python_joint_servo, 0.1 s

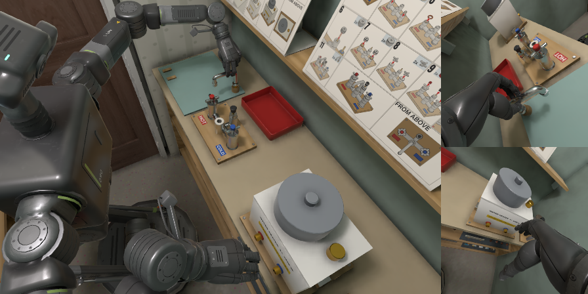R joints 89 82 -61 138 -103 86 -125, 362 -292 237, 0 0 -100, 100 0 0, 96, tips 15 -12 123, 21 106 124, 4 106 125, -13 107 122, -28 104 102. L joints 101 67 -103 65 132 -73 -84, 511 445 129, 8 2 -100, -29 96 -1, 12, tips 15 -33 124, 25 -59 125, 6 -60 125, -10 -41 57, -22 -41 52. Torso joints 259. Base. Camera 347 -406 834, 8 56 -82, 99 -17 -2
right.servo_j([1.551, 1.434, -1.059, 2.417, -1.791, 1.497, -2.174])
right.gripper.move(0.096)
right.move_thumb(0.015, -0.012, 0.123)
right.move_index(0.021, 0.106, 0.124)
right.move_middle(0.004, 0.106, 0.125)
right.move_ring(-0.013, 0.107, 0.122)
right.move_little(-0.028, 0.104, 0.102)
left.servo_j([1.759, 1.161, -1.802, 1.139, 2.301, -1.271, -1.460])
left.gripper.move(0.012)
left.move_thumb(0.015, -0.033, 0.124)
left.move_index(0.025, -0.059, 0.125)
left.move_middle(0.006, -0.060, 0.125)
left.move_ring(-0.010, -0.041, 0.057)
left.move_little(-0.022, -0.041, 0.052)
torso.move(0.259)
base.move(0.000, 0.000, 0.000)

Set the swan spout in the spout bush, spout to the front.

left.servo_j([1.783, 1.163, -1.791, 1.145, 2.288, -1.297, -1.436])
left.gripper.move(0.000)
left.move_thumb(0.019, -0.063, 0.111)
left.move_index(0.021, -0.042, 0.119)
left.move_middle(0.005, -0.046, 0.118)
left.move_ring(-0.010, -0.043, 0.056)
left.move_little(-0.021, -0.041, 0.052)
